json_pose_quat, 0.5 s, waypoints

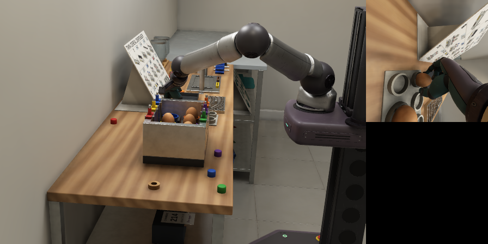R 557 -162 45, -32 -39 -86, 76 -65 0, 29, tips 15 16 125, 15 78 126, 6 44 74, -10 40 66, -21 39 59. Base. Camera 375 1628 593, 8 -94 -33, -99 -10 3
{"arm": {"position": [0.557, -0.162, 0.045], "rotation": [0.111, 0.875, 0.406, -0.237], "gripper": 0.029, "thumb": [0.015, 0.016, 0.125], "index": [0.015, 0.078, 0.126], "middle": [0.006, 0.044, 0.074], "ring": [-0.010, 0.040, 0.066], "little": [-0.021, 0.039, 0.059]}, "base": [0.000, 0.000, 0.000]}

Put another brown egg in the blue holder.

{"arm": {"position": [0.557, -0.162, 0.042], "rotation": [0.111, 0.875, 0.407, -0.236], "gripper": 0.021, "thumb": [0.015, 0.022, 0.125], "index": [0.015, 0.072, 0.126], "middle": [0.007, 0.044, 0.073]}}
